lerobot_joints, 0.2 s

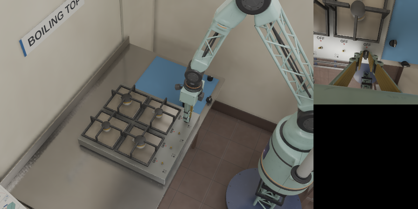R joints -9 34 132 1 14 8, 579 86 922, 0 0 -100, 0 -100 0, 24. Torso joints 161. Camera 269 1171 2376, 26 -57 -78, -89 -45 3
{"j1.pos": -8.8, "j2.pos": 33.6, "j3.pos": 132.2, "j4.pos": 0.8, "j5.pos": 14.1, "j6.pos": 8.0, "grip.pos": 13, "t1.pos": 160.5}

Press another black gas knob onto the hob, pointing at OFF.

{"j1.pos": -8.8, "j2.pos": 33.7, "j3.pos": 132.2, "j4.pos": 0.9, "j5.pos": 14.2, "j6.pos": 7.8, "grip.pos": 13, "t1.pos": 160.5}
